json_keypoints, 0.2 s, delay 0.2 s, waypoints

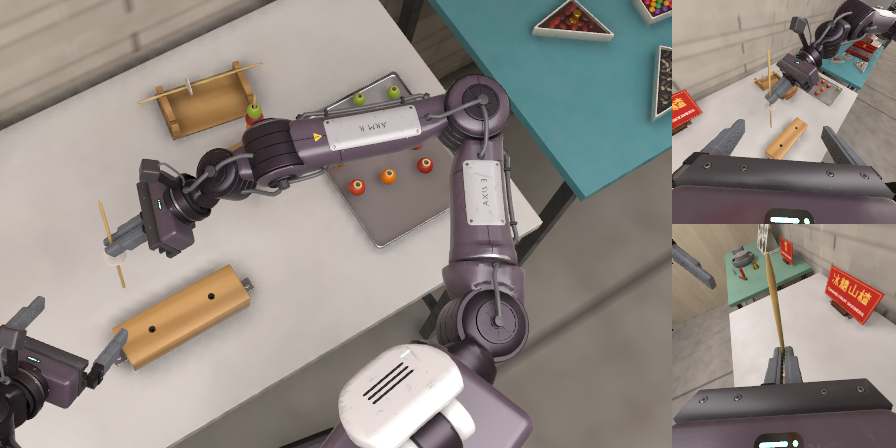R 556 -24 1091, 41 72 -56, 79 -59 -18, 3. L 488 102 1174, 21 -81 -54, -95 -29 8, 110. Base. Camera 93 235 2405, 17 -35 -92, -78 -62 9
{"right": {"points": [506.6, -110.2, 1158.2, 546.9, -17.1, 1093.1, 565.3, -30.8, 1089.0]}, "left": {"points": [463.1, 199.7, 1239.4, 425.8, 83.0, 1179.2, 549.7, 121.2, 1168.9]}, "base": [0.0, 0.0, 0.000]}

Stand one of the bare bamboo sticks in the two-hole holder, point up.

{"right": {"points": [468.9, -92.5, 1118.8, 507.0, 0.0, 1051.8, 524.2, -10.2, 1050.4]}, "left": {"points": [462.5, 199.1, 1239.4, 425.3, 82.5, 1179.1, 549.2, 120.7, 1169.0]}, "base": [-0.4, -0.3, 0.000]}
